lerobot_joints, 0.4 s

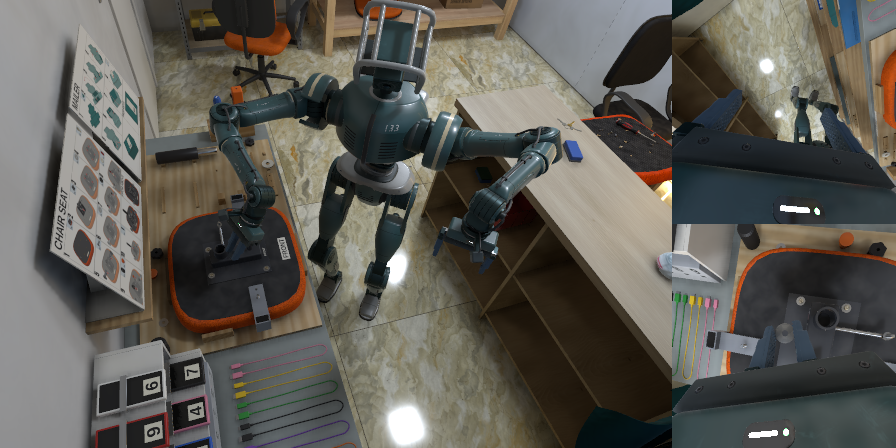R joints 96 39 -101 95 62 -80 88, 584 -234 209, 45 -26 -85, -48 -88 1, 25. L joints -29 130 36 89 124 -91 21, 449 366 385, 0 0 -100, 0 -100 0, 110. Torso joints 449. Base. Camera 1158 265 1277, -59 -20 -78, -40 91 7
{"right_j1.pos": 96.0, "right_j2.pos": 39.4, "right_j3.pos": -101.4, "right_j4.pos": 94.6, "right_j5.pos": 62.3, "right_j6.pos": -80.4, "right_j7.pos": 88.0, "right_grip.pos": 23, "left_j1.pos": -28.7, "left_j2.pos": 129.7, "left_j3.pos": 36.0, "left_j4.pos": 89.2, "left_j5.pos": 124.0, "left_j6.pos": -90.9, "left_j7.pos": 21.4, "left_grip.pos": 100, "t1.pos": 448.5, "forward.pos": 0.0, "left.pos": 0.0, "turn_left.pos": 0.0}

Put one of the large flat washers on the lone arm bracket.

{"right_j1.pos": 92.5, "right_j2.pos": 24.4, "right_j3.pos": -100.2, "right_j4.pos": 79.6, "right_j5.pos": 63.5, "right_j6.pos": -75.1, "right_j7.pos": 81.8, "right_grip.pos": 19, "left_j1.pos": -28.8, "left_j2.pos": 129.7, "left_j3.pos": 36.0, "left_j4.pos": 89.3, "left_j5.pos": 124.0, "left_j6.pos": -90.8, "left_j7.pos": 21.4, "left_grip.pos": 100, "t1.pos": 449.1, "forward.pos": 0.0, "left.pos": 0.0, "turn_left.pos": 0.0}
